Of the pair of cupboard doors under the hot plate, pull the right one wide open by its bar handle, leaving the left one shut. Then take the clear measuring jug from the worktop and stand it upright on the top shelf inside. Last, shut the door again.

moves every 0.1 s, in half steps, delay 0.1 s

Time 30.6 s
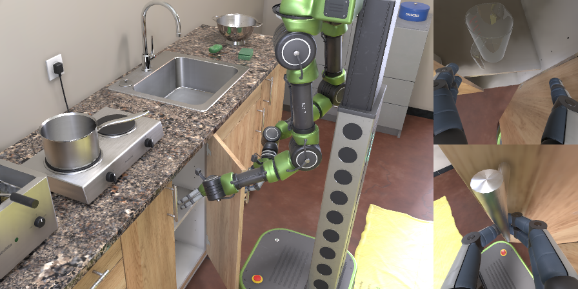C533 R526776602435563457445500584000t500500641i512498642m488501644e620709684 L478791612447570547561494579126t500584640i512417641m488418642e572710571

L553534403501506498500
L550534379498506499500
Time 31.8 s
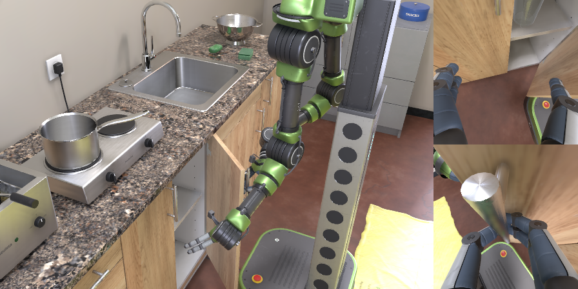C533 R520777600434563459447500585000t500500641i512498642m488500643e617710681 L489799556446571545569507572126t500584640i512417641m488418642e555712573

R394498463497516503500t500511494i500493497m500491496
R387498467497518503500t500506498i500497500m500495498
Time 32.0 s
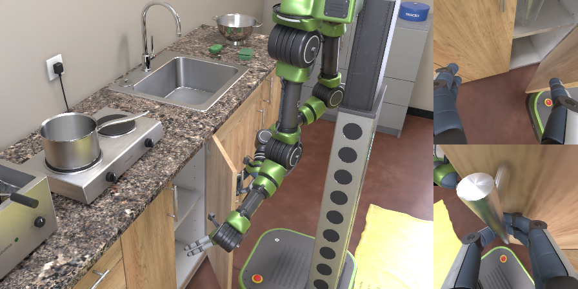C533 R514777597433562460450501586000t500500641i512499642m488501644e611711678 L489799555446571545569507572126t500584640i512417641m488418642e554712573

R382500474499522504500
R382500482498526506500i500495498
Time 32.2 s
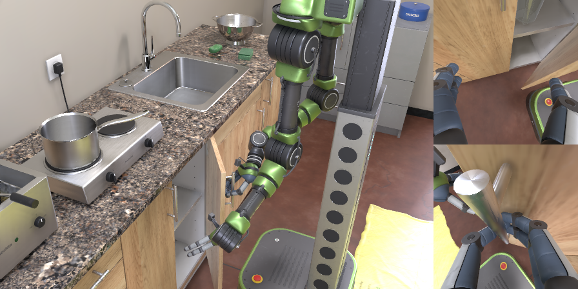C533 R503777595429561465456501590000t500498642i512500644m488501644e605712674 L489799555446571545569507572126t500584640i512417641m488418642e554712573

R380500490498530506500t500510495i500494497m500492496
R383500499498532506500 L502500501
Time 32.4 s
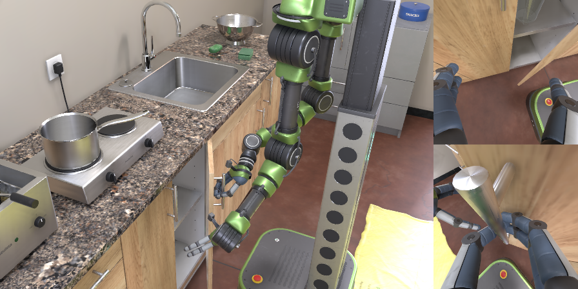C533 R493777594426560470463500593000t500499642i512499643m488501644e598712670 L489799555446572545569507572126t500584640i512417641m488418642e554712573

R385498506499534504500t500513493i500491496m500490495
R395498514499534504500t500515490i500489494m500487493
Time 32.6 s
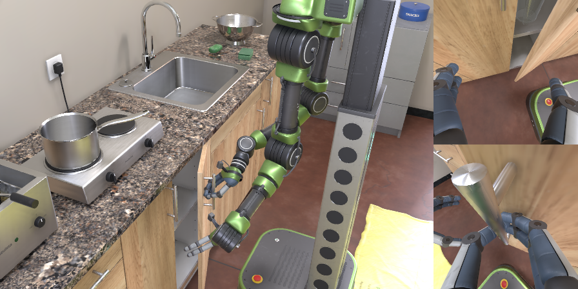C533 R487777594424559475469500595000t500499642i512499643m488501644e592711666 L489799555446572545569507572126t500584640i512417641m488418642e554712573

R407498517499534504500t500518489i500487493m500485492
R425500519499530504500t500520486i500485491m500483490
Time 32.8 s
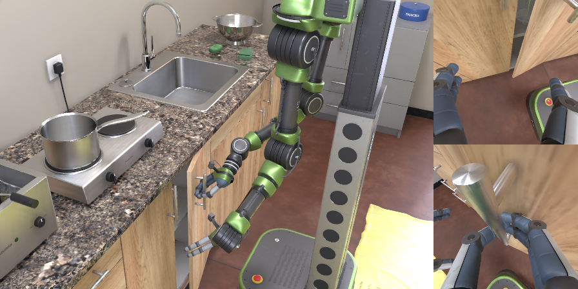C533 R477777595421558483480501598000t500499642i512498643m488500644e587711663 L489799555446572545569507572126t500584640i512417641m488418642e554712572

R445500516499524504500t500522484i500483490m500482489
R462500515499516502500i500484490
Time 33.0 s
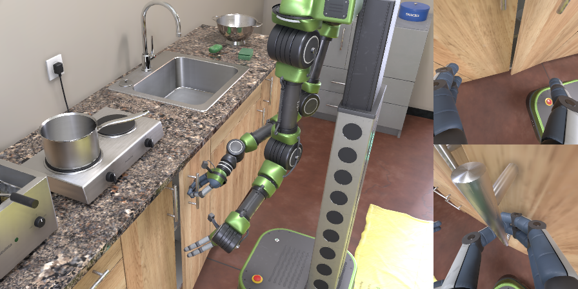C533 R472777596419558488486501599000t500500641i512498643m488499644e584710661 L489799555446572545569507572126t500584640i512417641m488418642e554712573

R475500513500512500500t500522485
R484500512500510500500
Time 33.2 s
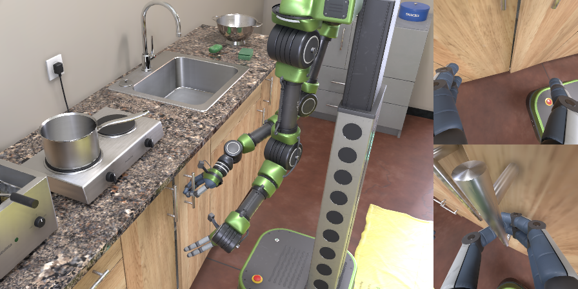C533 R470777597419557490488501599000t500500641i512497643m488499644e582709660 L489799555446572545569507572126t500584640i512417641m488418642e554712573

R488500511500508500500
R493500508500506500500
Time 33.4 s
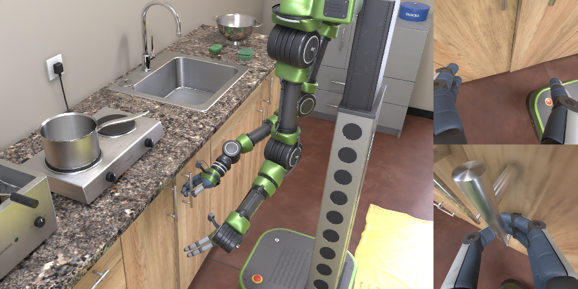C533 R469777598419557492491501600000t500500641i512497643m488499644e581709659 L489799555446572545569507572126t500584640i512417641m488418642e554712573

R498500508
Rt500518489i500488493m500486492
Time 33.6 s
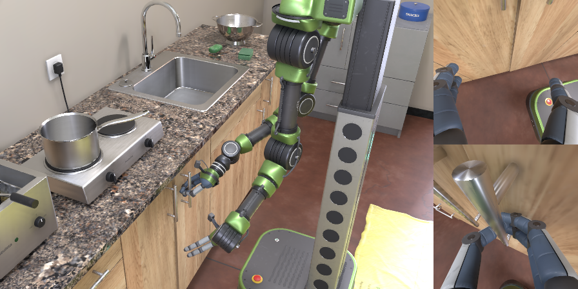C533 R468777598419558494493501600000t500500641i512497643m488499644e580709659 L489799555446572545569507572126t500584640i512417641m488418642e554712573

Rt500512493i500493496m500491495
Rt500506496i500498499m500496498
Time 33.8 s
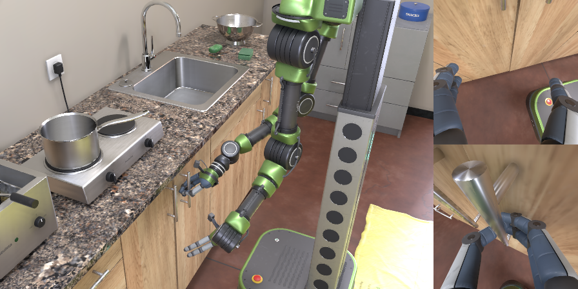C533 R467777598418558494493501600000t500499642i512498643m488500644e580709659 L489799555446572545569507572126t500584640i512417641m488418642e554712573

Rt500501499i500502501m500501500
Rt500495502i500506503m500505502
R505500504500500500500t500501500i500502501m500501500
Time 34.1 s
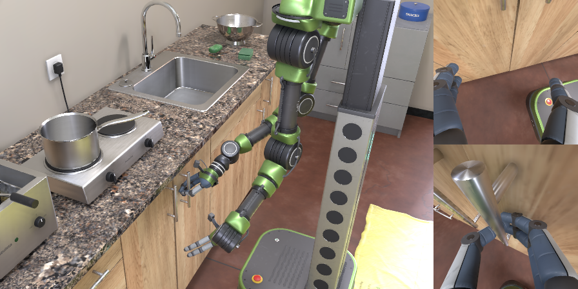C533 R467777598418558494493501600000t500497642i512500644m488502645e580709659 L489799555446572545569507572126t500584640i512417641m488418642e554712573

R501500504500502500500t500513492i500492495m500490494
R496500505500504500500t500524484i500483490m500481489
